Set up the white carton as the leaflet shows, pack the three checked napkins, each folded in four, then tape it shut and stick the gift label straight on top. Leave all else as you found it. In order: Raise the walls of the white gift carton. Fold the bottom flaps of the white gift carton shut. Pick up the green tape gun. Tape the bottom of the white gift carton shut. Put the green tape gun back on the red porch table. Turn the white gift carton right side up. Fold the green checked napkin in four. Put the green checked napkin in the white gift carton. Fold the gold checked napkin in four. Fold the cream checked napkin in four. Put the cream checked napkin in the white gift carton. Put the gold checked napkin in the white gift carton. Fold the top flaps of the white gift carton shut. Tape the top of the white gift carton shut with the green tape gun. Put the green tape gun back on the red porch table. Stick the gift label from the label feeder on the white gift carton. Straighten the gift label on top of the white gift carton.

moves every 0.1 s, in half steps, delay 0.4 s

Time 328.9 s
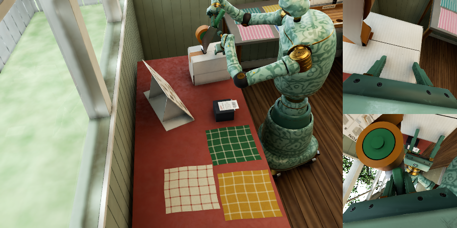C544 R547740693485545412583554514022e608762752 L556783687490577563599500516071e572762584

hold
R502502499500500500500 L500504500500500500500
R507504498500502500500 L500508500
R515504500 L500510500
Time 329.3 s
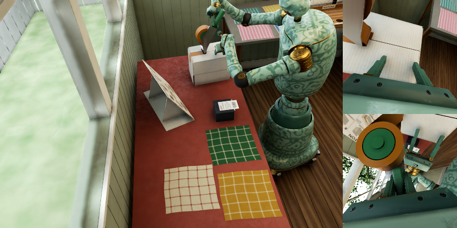C544 R547740693485545412583555514022e608763752 L556783687490577563599500516071e573762584

R520502502500500500500
R522504504
R522502504
R522502504498500499500
R522504504
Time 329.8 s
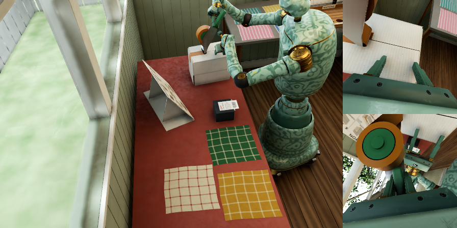C544 R548741693484545412582556513022e609764753 L556783687489576564599501516071e573762584

R522504504
R520502504501498498500
R514502502
hold
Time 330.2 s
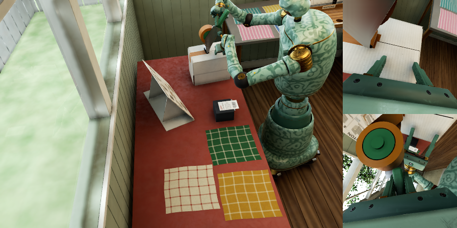C544 R553741694483544412581557513022e613766755 L556783687489576564599501516071e573762584

R500502500
hold
R500502500
R508502502501500498500
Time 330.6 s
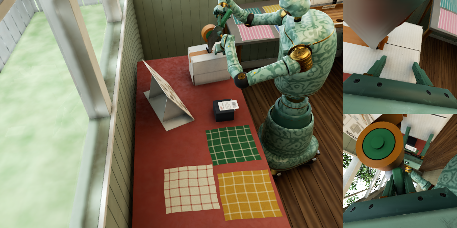C544 R557741694483544412580558514022e615768758 L556783687489576564599501516071e573762584

R518504503500500500500
R522504504e513514506
R522504504500500500500
R520504504
R520504504498500499500
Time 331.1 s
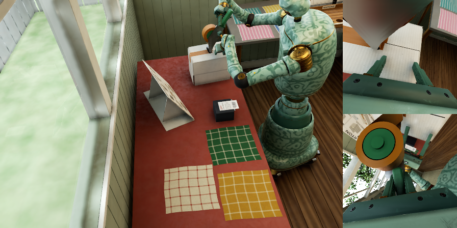C544 R558741695483544412579559514022e616768758 L556783687489576564599501516071e573762584

R520504504
R522504504501500498500
R522504504501500498500
R522504504500500500500
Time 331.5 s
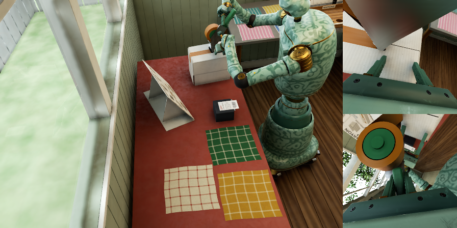C544 R563742695481543412578561513022e619771760 L556783687489576564599501516071e573762584

R520504504
R520504504501500498500
R522504504500500500500
R522504504e515510504
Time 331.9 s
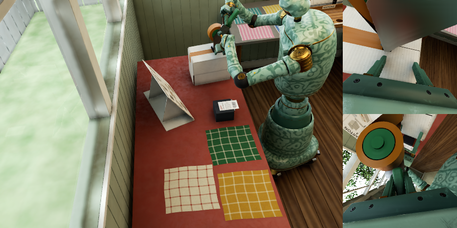C544 R568742696480542412577563512022e623773762 L556783687489576564599501516071e573762584

R522504504499498498500
R520504502500498500500
R520504502
R522504504501500498500
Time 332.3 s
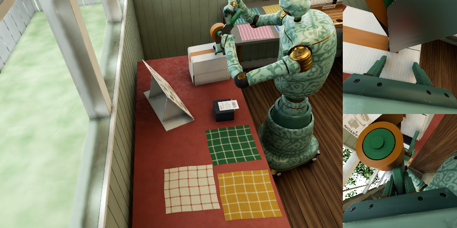C544 R573743697479541412575565512022e627774764 L556783687489576564599501516071e573762584

R524504505498500499500
R522504504
R520504504500500500500
R522506504
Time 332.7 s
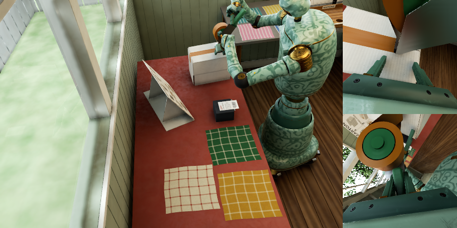C544 R577743698478541411574566512022e630776765 L556783687489576564599501516071e573762584

R524504505500500500500
R522504504e515508504
R520504502501498498500
R520506502500498500500
